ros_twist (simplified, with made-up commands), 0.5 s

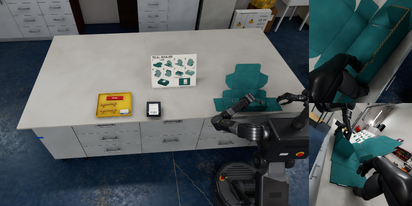R 512 -280 28, 18 47 -86, 30 81 50, 34, tips 15 22 125, 24 71 126, 6 71 125, -10 41 66, -22 39 60. L 457 61 21, -14 4 -99, -93 33 14, 48, tips 15 -15 125, 23 -78 125, 6 -77 125, -10 -41 64, -22 -39 59. Base. Camera -690 865 1466, 65 -2 -76, -3 -100 0

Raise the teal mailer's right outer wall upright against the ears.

right_twist: {linear: {x: -0.003, y: 0.016, z: 0.000}, angular: {x: 0.19, y: -0.07, z: 0.00}}
right_gripper: {position: 0.034}
right_thumb: {thumb_x: 0.000, thumb_y: 0.000, thumb_z: 0.000}
right_index: {index_x: 0.000, index_y: 0.000, index_z: 0.000}
right_middle: {middle_x: 0.000, middle_y: 0.000, middle_z: 0.000}
right_ring: {ring_x: 0.000, ring_y: 0.000, ring_z: 0.000}
right_little: {little_x: 0.000, little_y: 0.000, little_z: 0.000}
left_twist: {linear: {x: 0.000, y: 0.000, z: 0.000}, angular: {x: 0.00, y: 0.00, z: 0.00}}
left_gripper: {position: 0.045}
left_thumb: {thumb_x: 0.000, thumb_y: 0.000, thumb_z: 0.000}
left_index: {index_x: 0.000, index_y: 0.000, index_z: 0.000}
left_middle: {middle_x: 0.000, middle_y: 0.000, middle_z: 0.000}
left_ring: {ring_x: 0.000, ring_y: 0.000, ring_z: 0.000}
left_little: {little_x: 0.000, little_y: 0.000, little_z: 0.000}
cmd_vel: {linear: {x: 0.000, y: 0.000}, angular: {z: 0.000}}
